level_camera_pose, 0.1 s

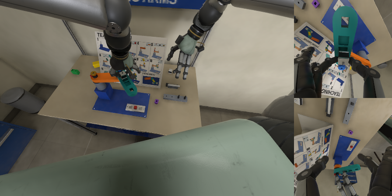R 130 373 422, -40 91 -9, 21 0 -98, 76, tips 0 -47 145, 23 103 129, 0 46 147, -23 103 129. L -120 384 366, -16 95 27, -86 0 -51, 22, tips 0 22 144, 23 -78 144, 0 -18 146, -23 -77 145. Base. Camera 1483, 0 86 50, 100 0 0
R533593355460591491521500402076t500500500i500500500m500500500r500500500 L470596342484595527414500449022t500500500i500500500m500500500r500500500 B500500500

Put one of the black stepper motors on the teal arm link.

L470596342485595527414501449008t500484494m500523490
